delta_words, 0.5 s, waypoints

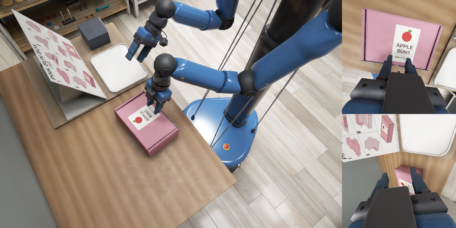R -130 776 650, -55 70 -46, 54 72 45, 60. L -49 841 458, -20 97 -16, -64 0 77, 36. Base. Camera 1866, 2 89 45, 100 -2 0

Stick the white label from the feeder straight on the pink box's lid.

R right 2 up 1 tipaway 0 L right 98 up 31 near 85 tipnear 6 tipleft 7 open 24 B500500500
